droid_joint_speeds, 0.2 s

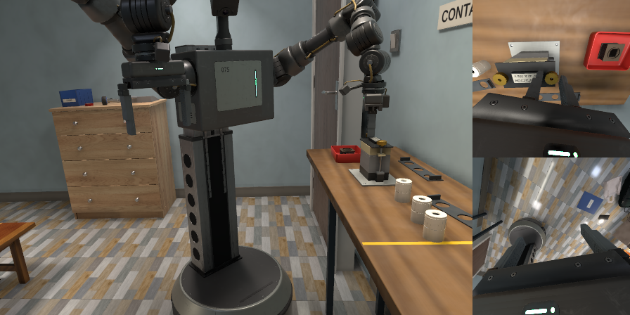R joints -23 136 20 106 -66 37 131, 448 -472 1064, 0 0 -100, 0 -100 0, 110. L joints 123 17 -128 100 -58 26 -159, 542 180 953, 0 0 -100, -53 85 0, 32. Torso joints 660. Base. Camera 1037 -747 1160, -76 60 -27, 63 78 -5

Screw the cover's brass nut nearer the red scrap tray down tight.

[0.00, 0.00, 0.00, 0.00, 0.00, 0.00, 0.00, 0.00, -0.15, 0.10, 0.30, -0.03, -0.31, -0.10, 1.95, 0.71, 0.000, 0.000, 0.000, 0.00]
